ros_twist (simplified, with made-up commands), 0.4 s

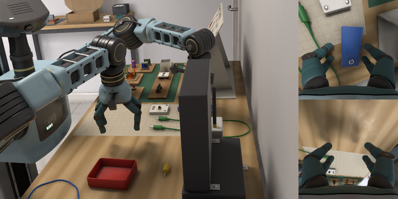R 361 -80 72, -4 17 -98, -97 -23 0, 75, tips 19 -46 131, 19 46 131, -19 46 131, -19 -46 131. L 546 148 32, -10 23 -97, 24 95 20, 72, tips 19 44 131, 19 -44 131, -19 -47 131, -19 44 131. Base. Camera 679 -940 517, -24 89 -39, 97 22 -9

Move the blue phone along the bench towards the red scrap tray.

right_twist: {linear: {x: 0.000, y: 0.000, z: 0.000}, angular: {x: 0.00, y: 0.00, z: 0.00}}
right_gripper: {position: 0.076}
right_thumb: {thumb_x: 0.000, thumb_y: 0.000, thumb_z: 0.000}
right_index: {index_x: 0.000, index_y: 0.000, index_z: 0.000}
right_middle: {middle_x: 0.000, middle_y: 0.000, middle_z: 0.000}
right_ring: {ring_x: 0.000, ring_y: 0.000, ring_z: 0.000}
left_twist: {linear: {x: -0.003, y: 0.011, z: 0.027}, angular: {x: -0.15, y: -0.08, z: -0.02}}
left_gripper: {position: 0.072}
left_thumb: {thumb_x: 0.000, thumb_y: 0.000, thumb_z: 0.000}
left_index: {index_x: 0.000, index_y: 0.000, index_z: 0.000}
left_middle: {middle_x: 0.000, middle_y: 0.002, middle_z: 0.000}
left_ring: {ring_x: 0.000, ring_y: 0.000, ring_z: 0.000}
cmd_vel: {linear: {x: 0.000, y: 0.000}, angular: {z: 0.000}}
